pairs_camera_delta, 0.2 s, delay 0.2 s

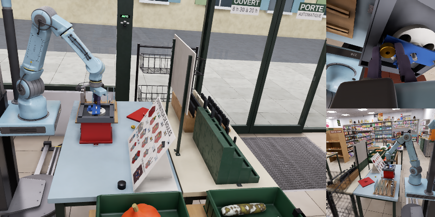R -367 -42 1550, -9 90 42, 68 36 -64, 22. Base. Camera 1625, 9 -90 -42

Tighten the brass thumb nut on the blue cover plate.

position x=+9 y=+0 z=+5 rotation rx=-4.0 ry=+44.0 rz=+20.0 grip=-22 | base forward=+0 left=+0 turn_left=+0.0
